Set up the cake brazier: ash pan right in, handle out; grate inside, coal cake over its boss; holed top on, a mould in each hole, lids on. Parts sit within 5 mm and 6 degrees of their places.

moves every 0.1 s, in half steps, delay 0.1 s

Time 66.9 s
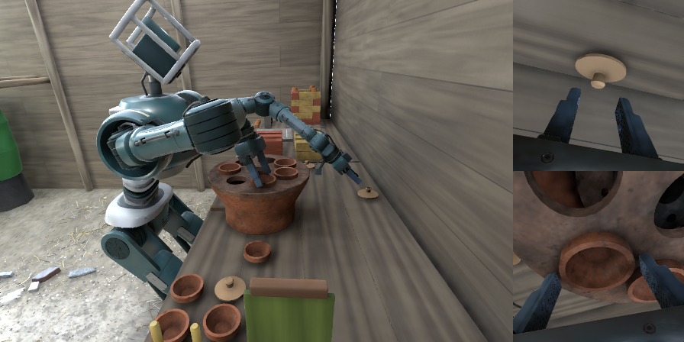C523 R502585435536593489527500596087e479528365 L594616488570571492510500599040e507546540

R501464463500506503500
R501470431501512504506
R499482405503516506500
R496494395503520506500e418518423
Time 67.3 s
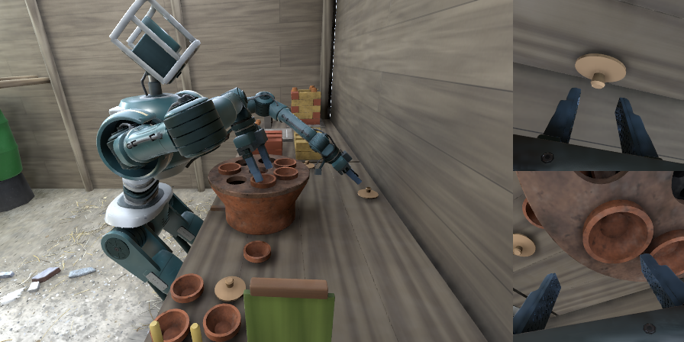C523 R502578425534593488533500594092e473527359 L594616488570571492510500599040e507546540

R490508392503520506500
R484520395503520506500
R479534397503520506500
R475544403501520504500
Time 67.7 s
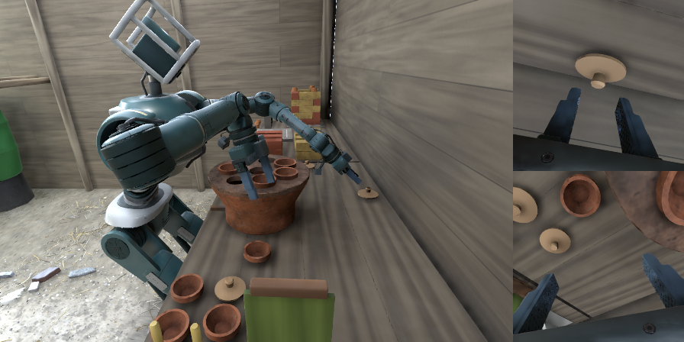C523 R500581401528595486547500588093e454533343 L594616488570571492510500599040e507546540

R471548407501520504500
R467552411503518506500
R462554412504518504500
R458552413503520503500
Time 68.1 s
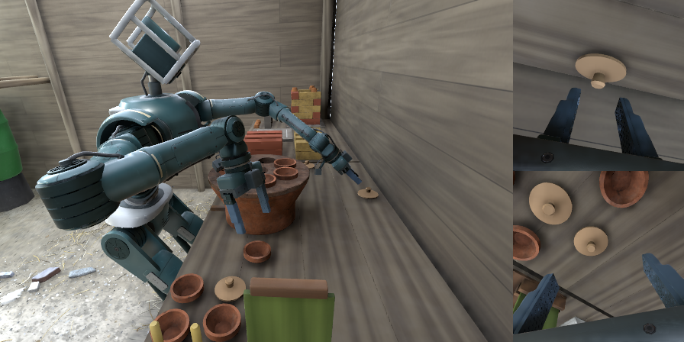C523 R494592381522596484559500581093e434543334 L594616488570571492510500599040e507546540

R452552416503520503500
R449552419504520504500
R446552422504520504500
R445552426504518504500e412524519
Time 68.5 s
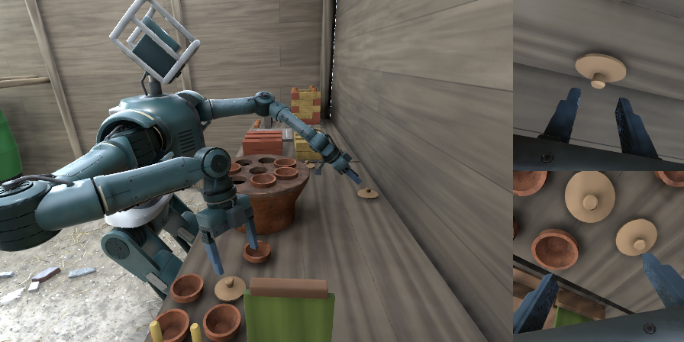C523 R484603362517597484570500571093e411550333 L594616488570571492510500599040e507546540

R451550439503516503500
R464542455501512501500
R480524475
R493508490
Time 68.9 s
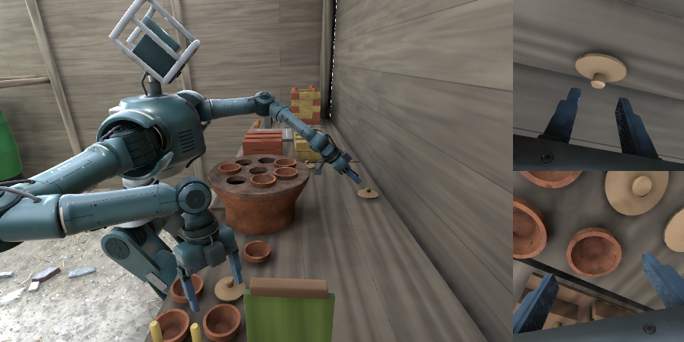C523 R474613350513598484577500564093e395554337 L594616488570571492510500599040e507546540

hold
hold
R504518496500502500500
R507538493
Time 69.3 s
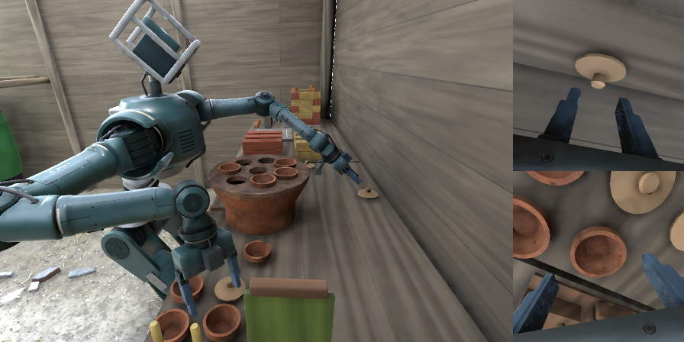C523 R474614349513598484577500564093e394554337 L594616488570571492510500599040e507546540

R507550490
R507548490
R506542492
R505532493500502500460
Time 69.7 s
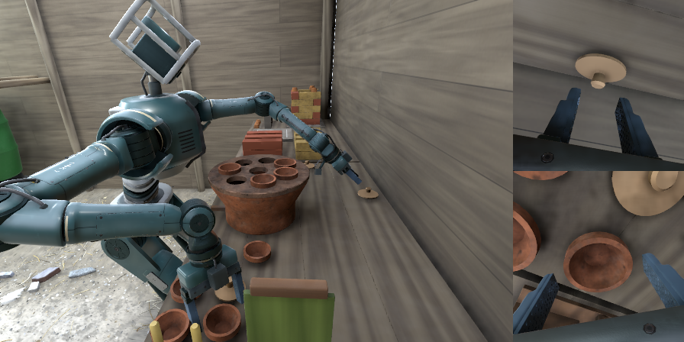C523 R476624347513598484578500563093e397553336 L594616488570571493510500599040e507546540

R503520497500502500460
R501508499500500500460
R501502499500500500460
R500500500500500500490
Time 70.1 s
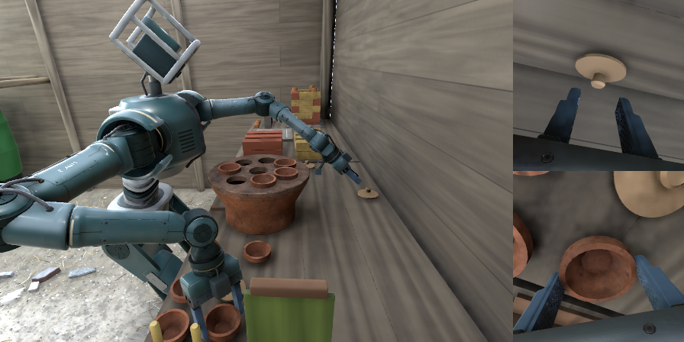C523 R476628347513598484578500563076e399552335 L594616488570571492510500599040e507546540

R500500500500500500490
R500498500500500500490
R500488500
R500474503
R505456514500498500500e494510503 L500500500
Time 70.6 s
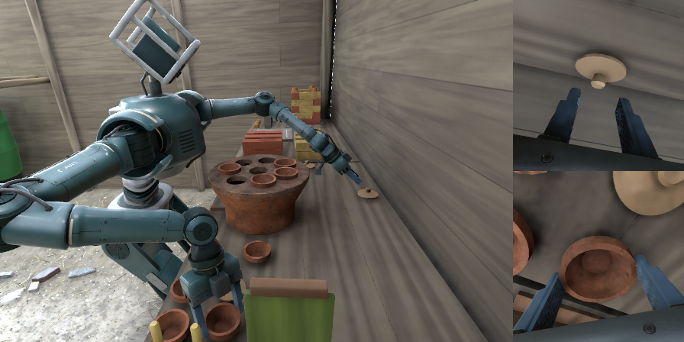C523 R476626347513598484578500562075e399552335 L594616488570571493510500599040e507546540

R512440527
R522434548500498500500
R529436566
R531438578500498500500
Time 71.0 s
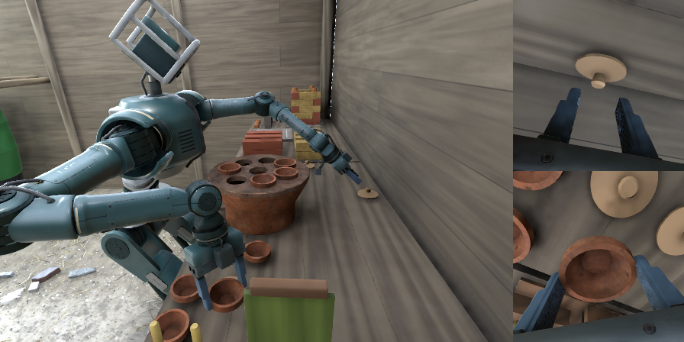C523 R479613354513598484577500563075e401553335 L594616488570571493510500599040e507546540

R529440582500498500500
R525440583500496500500
R522442583
R518442584
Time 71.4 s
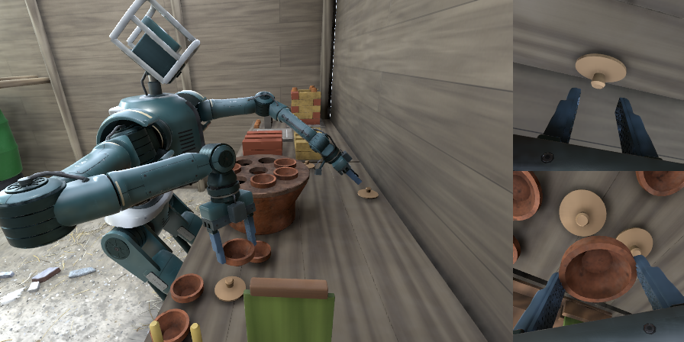C523 R485600372513598484576500565075e417549333 L594616488570571493510500599040e507546540

R515442584500498500500
R512440584e591454519
R509440584501498501500e588446527
R505442585501496501500
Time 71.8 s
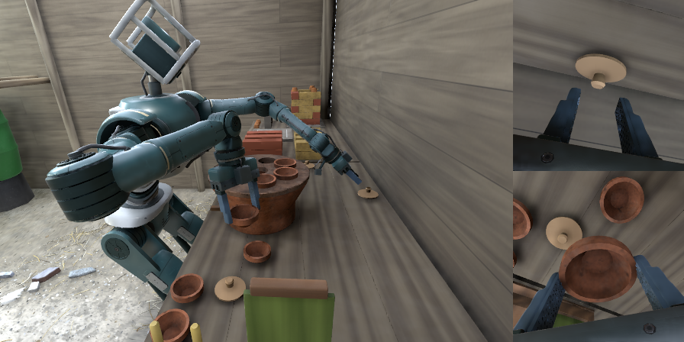C523 R488587391514598484575500566075e437541335 L594616488570571493510500599040e507546540

R502446588
R498454592500498500500
R493462596500498500500
R488474599e577446571
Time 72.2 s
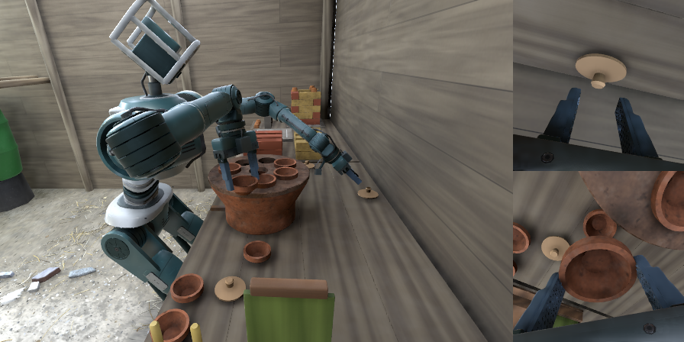C523 R488576410514598484574500567075e456529345 L594616488570571493510500599040e507546540

R485484598501498499500e569448581
R481496600500496500500e567456588
R478508597e563468589
R480524576e551484576
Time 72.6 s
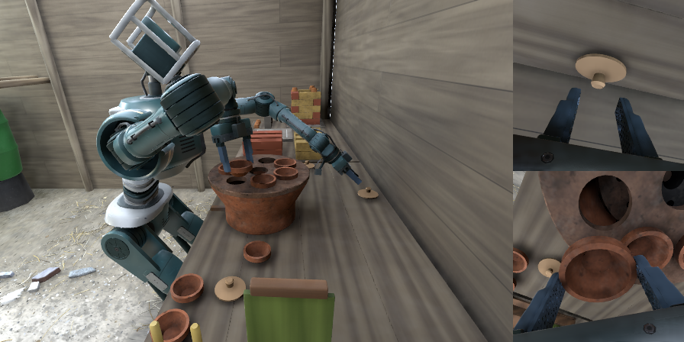C523 R483574432514598484573501569075e472518362 L594616488570571493510500599040e507546540

R485536552501498499500
R492526527
hold
R501500501
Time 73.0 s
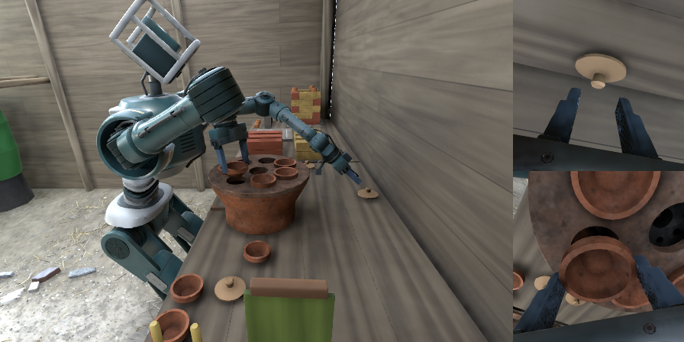C523 R480579442514598485572500569075e480516375 L594616488570571493510500599040e507546540

hold
R501502499
R500514497
R499528499
